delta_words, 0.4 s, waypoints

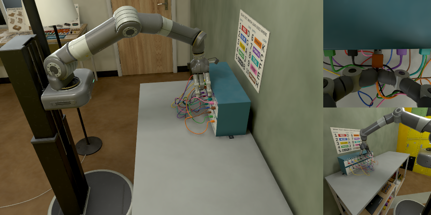R 187 706 1251, 11 99 -1, -2 -1 -100, 0, tips 0 -11 159, 30 111 168, 0 9 162, -30 107 170. Base. Camera 893, -3 55 83, 100 5 0

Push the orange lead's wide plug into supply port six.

R left 4 down 16 tipnear 1 tipright 12t500503498i500500500m500494497r500503499 B500500500
